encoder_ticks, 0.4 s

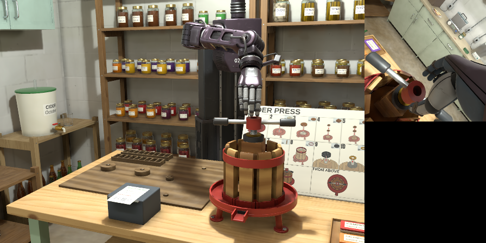R joints 92 31 -100 57 64 -63 61, 690 -244 318, 0 0 -100, 90 -44 0, 55, tips 12 6 105, 18 73 106, 3 73 105, -11 73 102, -23 75 92. Torso joints 804. Base. Camera 1655 -744 526, -94 28 -22, 29 96 -2
3100,2403,908,2702,2778,1336,2745,55,12,6,105,18,73,106,3,73,105,-11,73,102,-23,75,92,804,0,0,2048

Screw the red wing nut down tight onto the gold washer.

3109,2404,914,2703,2782,1324,2737,55,12,5,104,18,73,106,3,72,105,-11,72,102,-23,74,92,804,0,0,2048
